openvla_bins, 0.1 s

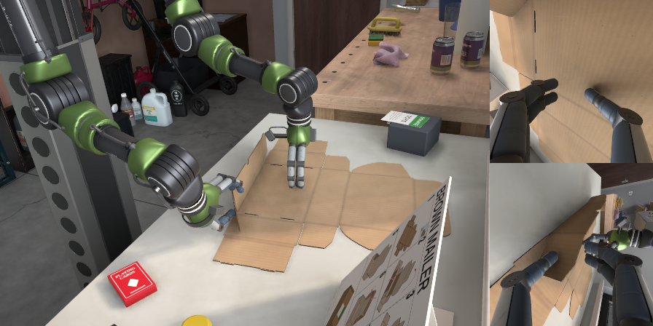R -28 84 957, 50 0 87, 18 -98 -10, 40, tips 0 -29 146, 12 28 147, -12 28 147. L 131 46 1071, -3 100 -3, 23 3 97, 39, tips 0 29 145, 12 -28 146, -12 -28 146. Base. Camera 607, -8 -87 -49

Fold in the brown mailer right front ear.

137 125 133 127 125 126 81 128 128 128 128 128 128 128 128 128 128 128 128 128 128 128 133 128 128 128 128 128 128 128 128 128 128 128 128
